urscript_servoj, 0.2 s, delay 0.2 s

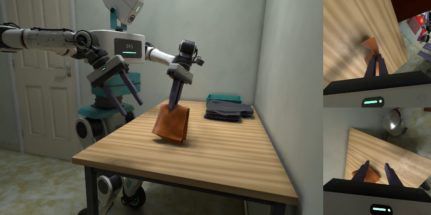R joints 111 84 -111 114 94 -55 -93, 493 -344 960, 47 29 -83, -71 -44 -56, 59. L joints 74 -5 -61 59 73 -88 54, 519 -132 928, -2 -37 -93, -5 -93 37, 10. Torso joints 345. Base. Camera 997 -857 1120, -58 79 -22, 80 59 2
servoj([1.9356, 1.4689, -1.9394, 1.9844, 1.6321, -0.9615, -1.6259]) # right
rq_move(138) # right
servoj([1.2920, -0.0909, -1.0654, 1.0349, 1.2718, -1.5437, 0.9507]) # left
rq_move(236) # left
set_torso([0.345])
set_base([0.000, 0.000, 0.0000])

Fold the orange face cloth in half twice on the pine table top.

servoj([1.9357, 1.4685, -1.9394, 1.9847, 1.6316, -0.9618, -1.6250]) # right
servoj([1.2540, -0.0225, -1.0541, 1.1068, 1.2752, -1.5423, 0.9412]) # left
rq_move(243) # left
set_base([0.000, 0.000, -0.0001])
